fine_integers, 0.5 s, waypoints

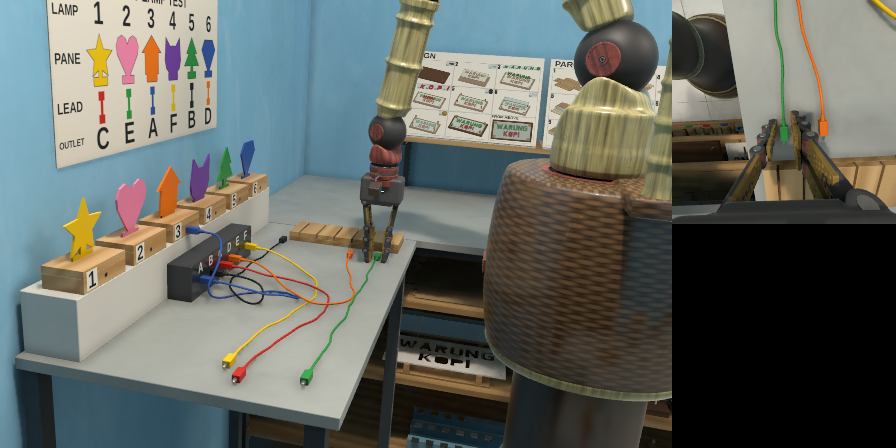R 439 -199 20, 1 -1 -100, 100 1 1, 22. Base. Camera 206 1171 471, 23 -94 -27, -97 -25 6
43923,-19852,2019,22011,22280,-6,2199,0,0,0

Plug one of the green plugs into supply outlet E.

43913,-19861,1736,22061,22328,-33,0,-4,2,0
